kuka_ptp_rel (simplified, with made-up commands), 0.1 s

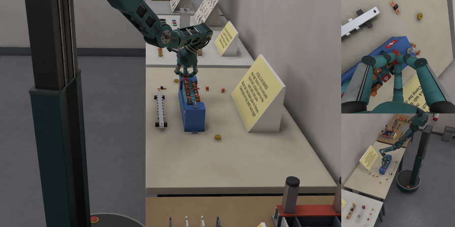R joints -53 38 52 28 -109 7, 306 469 137, -9 50 -86, 77 59 26, 6, tips 0 -15 152, 4 2 151, -13 8 152. Torso joints 808. Base. Camera 495 -1419 856, -12 89 -44, 99 15 3

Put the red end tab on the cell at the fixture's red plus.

PTP_REL {A1 0.05, A2 -0.03, A3 -0.25, A4 -0.13, A5 0.08, A6 -1.28}
GRIP(0.0)
